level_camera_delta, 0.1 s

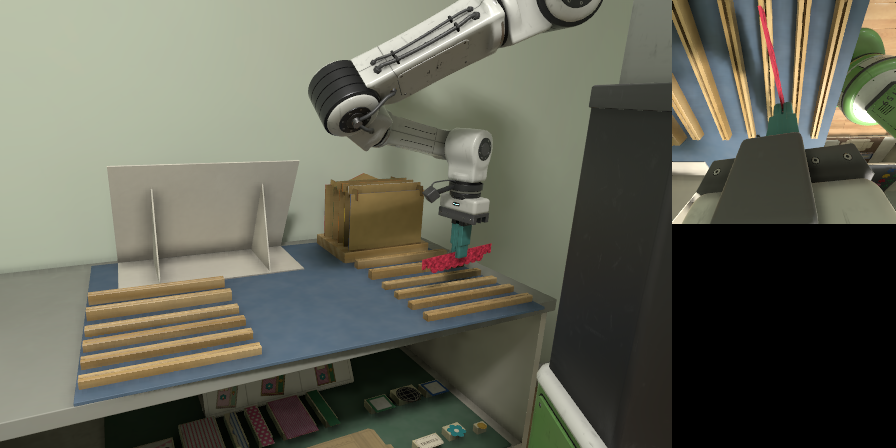R 276 320 983, 0 100 0, 58 0 -82, 1. Base. Camera 427, 1 26 97, 100 -3 0

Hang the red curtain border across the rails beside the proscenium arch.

R481464538500464500499
